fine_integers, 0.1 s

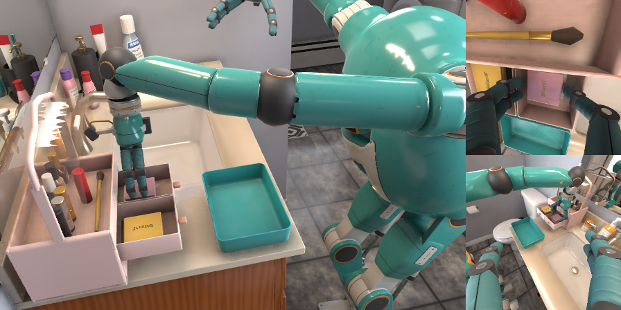R 371 -160 313, 49 73 -49, 85 -51 9, 126, tips 0 -75 146, 12 74 147, -12 74 147. L 653 90 102, 3 24 -97, 1 -97 -24, 64, tips 0 41 145, 12 -40 146, -12 -41 146. Camera 573 783 642, -14 -80 -59, -98 20 -5
37145,-15979,31271,-20479,-12312,-12720,12610,0,-7487,14559,1152,7362,14675,-1151,7362,14675,65347,8979,10164,-29027,-46,-422,6394,0,4056,14518,1152,-4046,14646,-1151,-4050,14630

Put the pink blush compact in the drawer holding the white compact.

37141,-15992,31271,-20479,-12313,-12720,12610,0,-7487,14559,1152,7360,14675,-1151,7360,14675,64690,9013,11580,-29022,-129,-1178,6402,0,4119,14523,1152,-3938,14647,-1152,-3942,14630
